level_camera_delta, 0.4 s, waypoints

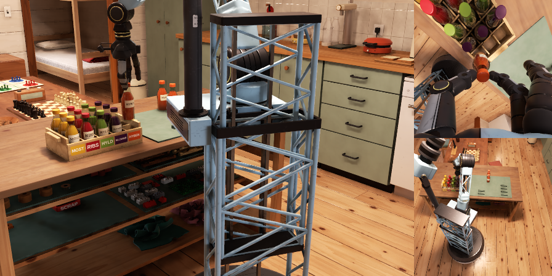R -323 407 1867, 1 100 8, 7 -8 99, 23, tips 0 -24 176, 30 94 176, 0 21 177, -30 94 176. Base. Camera 1464, 0 33 95, 100 0 0

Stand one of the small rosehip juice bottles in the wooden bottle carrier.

R500520500500500500485t500514495i500500500m500480492r500501500 B500500499
